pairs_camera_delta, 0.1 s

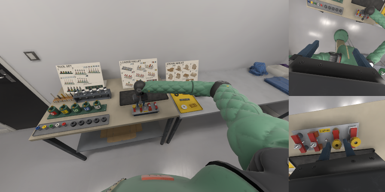R -32 79 830, 0 70 71, -96 20 -20, 40. L -319 -252 66, 0 70 71, 98 -13 12, 110. Base. Head -10 45. Camera 740, 0 -70 -71

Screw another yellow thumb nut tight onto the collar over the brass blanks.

R: position x=+0 y=+0 z=+0 rotation rx=+0.0 ry=-19.3 rz=-19.6 | L: position x=+0 y=+0 z=+0 | base forward=+0 left=+0 turn_left=+0.0
